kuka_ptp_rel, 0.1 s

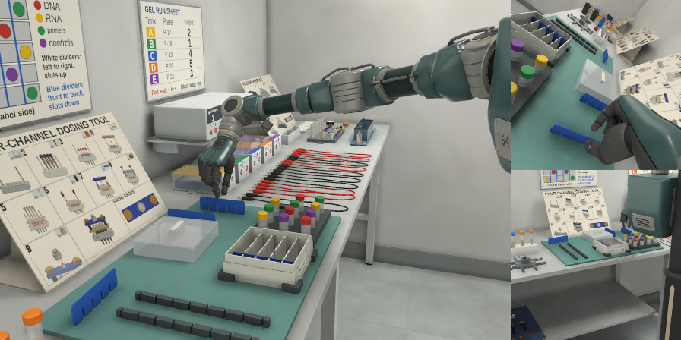R joints 69 55 -75 35 128 -78 -95, 581 -458 68, 3 7 -100, 44 90 8, 6, tips 15 31 124, 16 62 126, 6 44 74, -10 40 66, -22 39 59. Torso joints 696. Camera 420 603 439, 6 -96 -28, -100 -6 -2

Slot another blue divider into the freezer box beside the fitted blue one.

PTP_REL {A1 -0.56, A2 -0.39, A3 0.23, A4 -0.60, A5 0.07, A6 0.18, A7 -0.54}
GRIP(0.5)
SET_thumb({thumb_x 0.1, thumb_y 3.3, thumb_z 0.1})
SET_index({index_x -0.2, index_y -3.4, index_z 0.1})
